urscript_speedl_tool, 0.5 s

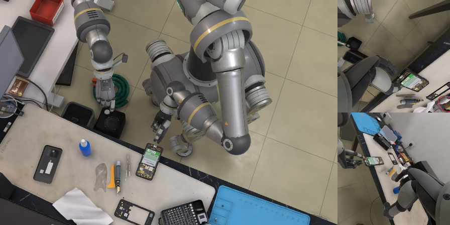R -114 1629 717, -4 100 0, 17 0 -99, 40, tips 12 3 97, 13 75 98, 5 36 62, -9 34 55, -18 33 50. L 60 1778 627, -45 18 -87, -7 -98 -17, 25, tips 12 -20 104, 20 -58 106, 6 -57 105, -8 -34 55, -17 -33 50. Camera 1802, 5 92 38, 100 -6 0

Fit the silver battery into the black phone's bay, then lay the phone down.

speedl(in_tool([0.000, 0.000, 0.000, 0.00, 0.00, 0.00]), a=5) # right
rq_move(127) # right
set_thumb([0.000, 0.000, 0.000]) # right
set_index([0.000, 0.000, 0.000]) # right
set_middle([0.000, 0.000, 0.000]) # right
set_ring([0.000, 0.000, 0.000]) # right
set_little([0.000, 0.000, 0.000]) # right
speedl(in_tool([0.007, 0.018, 0.045, 0.13, 0.03, 0.03]), a=5) # left
rq_move(176) # left
set_thumb([0.000, 0.000, 0.000]) # left
set_index([0.000, 0.000, 0.000]) # left
set_middle([0.000, 0.000, 0.000]) # left
set_ring([0.000, 0.000, 0.000]) # left
set_little([0.000, 0.000, 0.000]) # left
